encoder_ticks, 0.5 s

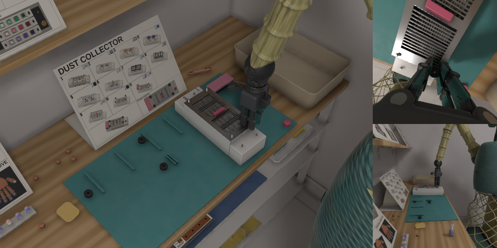R joints 145 -5 2 131 9 -14 171, 550 -186 104, 0 0 -100, 8 -100 0, 21. Torso joints 643. Base. Camera 82 604 1124, 45 -47 -76, -73 -69 0
3694,1995,2076,3535,2153,1889,3998,21,643,0,0,2048

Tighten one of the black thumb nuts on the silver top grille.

3691,2059,2111,3535,1865,1881,3686,31,643,0,0,2048
